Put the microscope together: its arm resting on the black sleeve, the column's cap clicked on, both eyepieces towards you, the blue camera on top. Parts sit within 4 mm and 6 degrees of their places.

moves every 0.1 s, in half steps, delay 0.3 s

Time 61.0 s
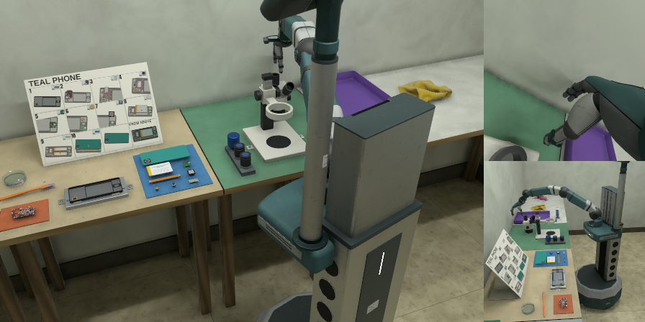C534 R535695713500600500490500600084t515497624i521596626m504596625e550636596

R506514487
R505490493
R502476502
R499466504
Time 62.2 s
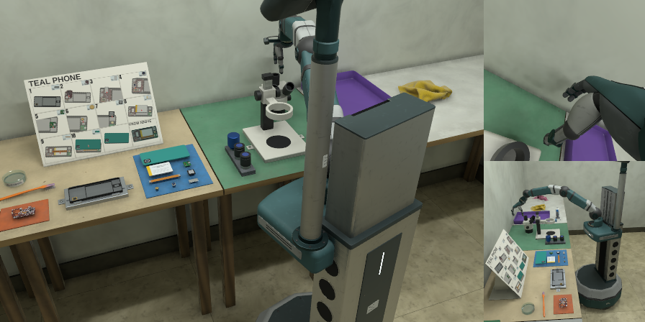C534 R535693712500600500490500600084t515497624i521596626m504596625e550635595

R428516484500490500500
R449530488500494500500
R468526493500496500500
R485516496
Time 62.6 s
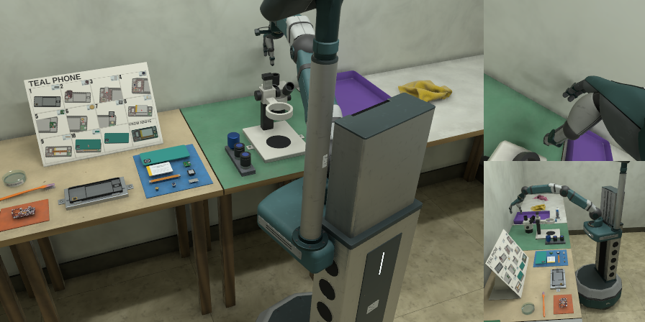C534 R523684709500600500484500599084t515497624i521596626m504596625e545633593

hold
R496500499
R498498498500500500500
hold
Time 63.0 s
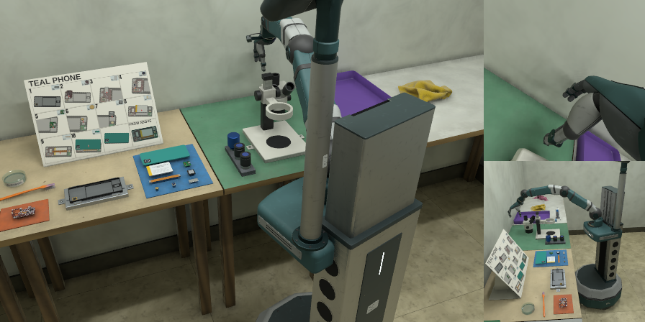C534 R516689707500600500480500598084t515497624i521596626m504596625e543633593

R500500500
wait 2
R511494504500502500500
R526486508500504500500
R549482514500508500500
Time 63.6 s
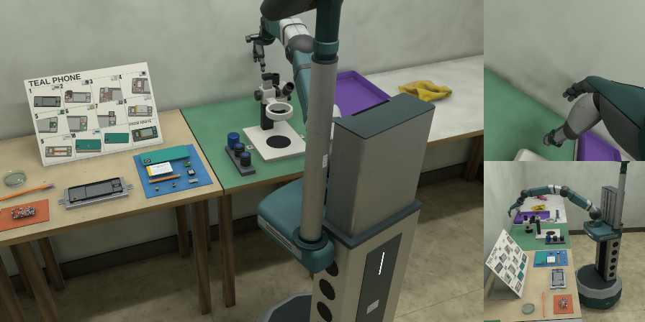C534 R515690707500600500480500598084t515497624i521596626m504596625e542633593

R566486515500510500500
R572498518500512500500
R568510517500510500500
R551516514500508500500
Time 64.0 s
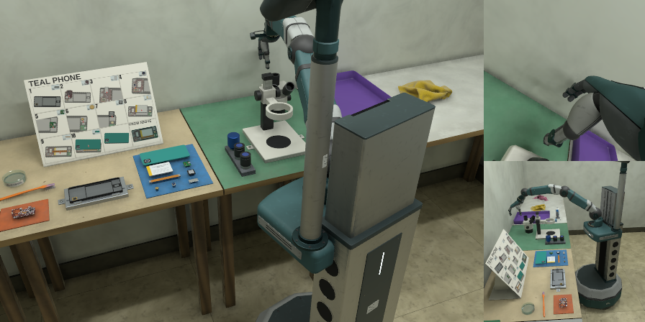C534 R522687709500600500484500599084t515497624i521596626m504596625e544633593

R534514508
R515508504500502500500
R506504501
R504500501
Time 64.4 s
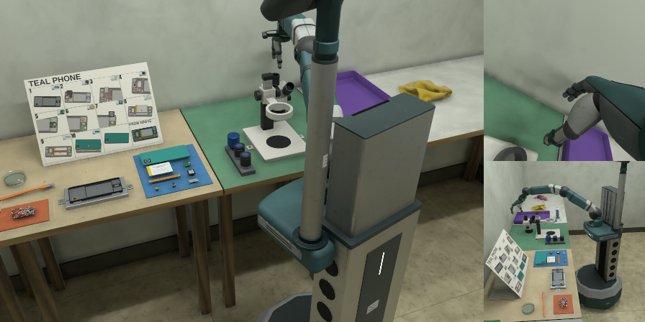C534 R534689712500600500490500600084t515497624i521596626m504596625e549635595

hold
hold
hold
hold
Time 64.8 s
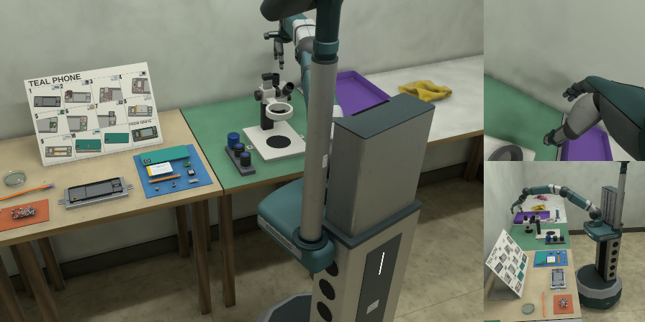C534 R535689712500600500491500600084t515497624i521596626m504596625e550635596

R500514500
R500530500
R500548500
R500556500
R500558500
R500552498
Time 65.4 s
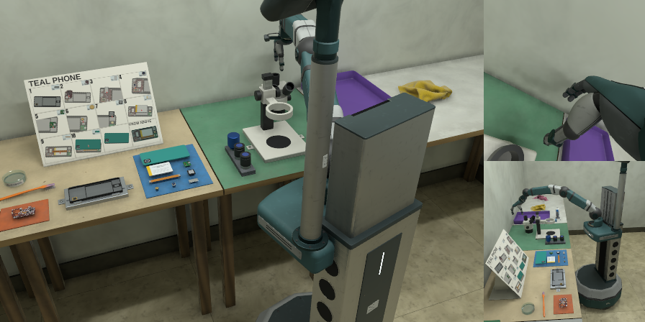C534 R535692712500600500491500600084t515497624i521596626m504596625e550636596

R503536491
R506516487
R505492493
R501476504
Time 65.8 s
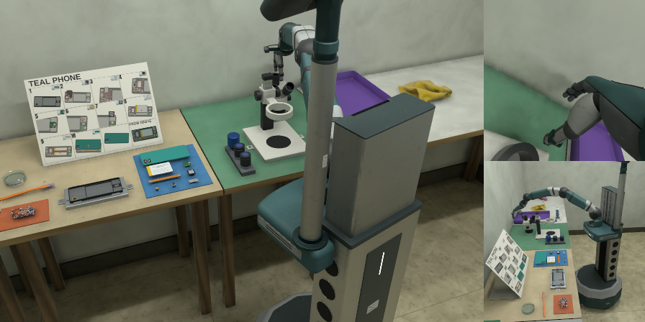C534 R535704712500600500491500600084t515497624i521596626m504596625e550637597

R499466506
R498460502
R500456498500500500500
R498456498
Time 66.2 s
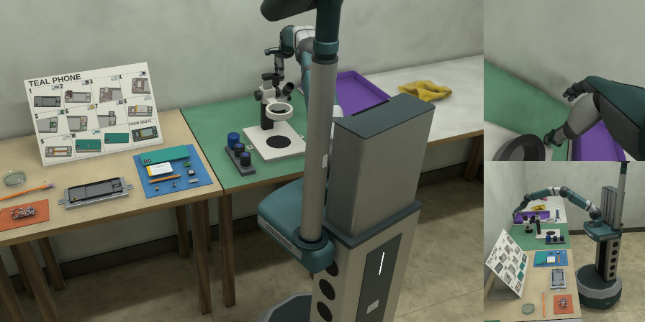C534 R536704711500600500491500600084t515497624i521596626m504596625e550636596

R492450499500498500500
R481444497500496498500
R456444489500492500500
R433456485500490500500
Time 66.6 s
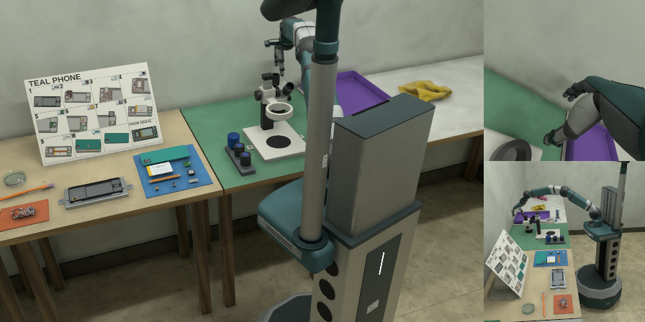C534 R536695711500600500491500600084t515497624i521596626m504596625e550635595

R420488483500488500500
R429518486500490500500
R448530491500494502500
R468526493500496500500
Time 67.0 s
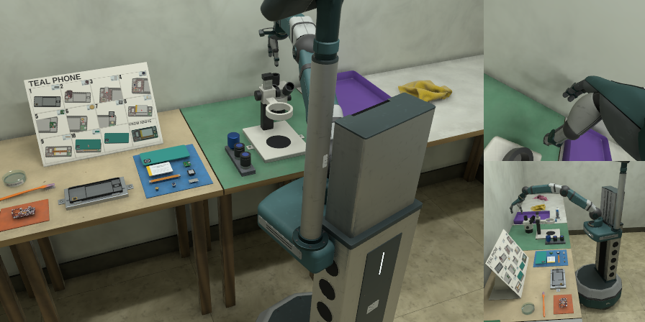C534 R528684710500600500486500599084t515497624i521596626m504596625e547633594

R485516496
hold
R496500499
R498500498500500500500
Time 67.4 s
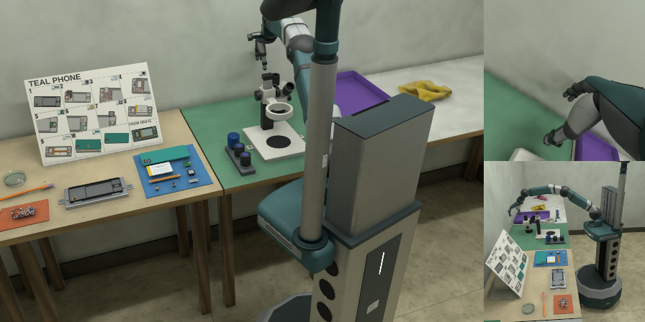C534 R517689708500600500481500598084t515497624i521596626m504596625e543633593

hold
R500500500
hold
hold
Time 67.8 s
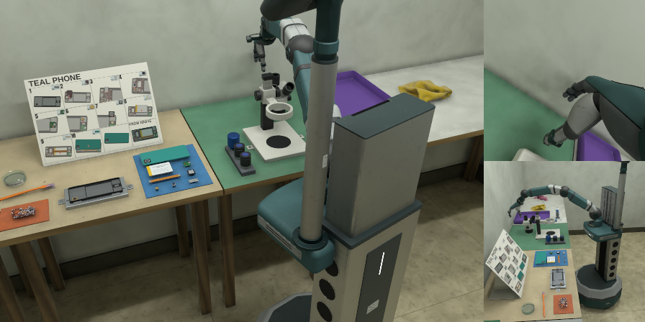C534 R516690707500600500480500598084t515497624i521596626m504596625e543633593

R511492502500502500500
R525486506500504500500
R549482512500508500500
R564486517500510500500
R570498518500512500500
R568512517500510500500
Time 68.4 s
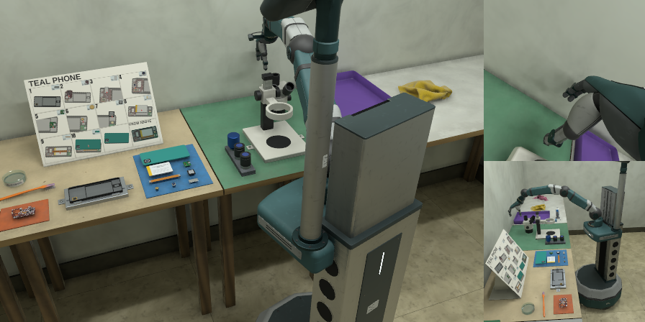C534 R519688708500600500482500598084t515497624i521596626m504596625e543633593

R551516512500508500500
R534514508
R515508504500502500500
R508504501
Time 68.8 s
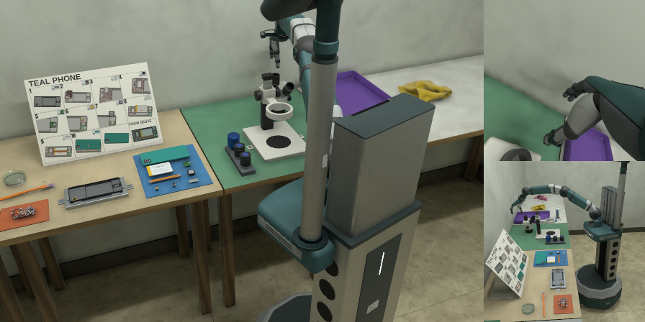C534 R532688712500600500489500599084t515497624i521596626m504596625e548635595

hold
hold
hold
hold
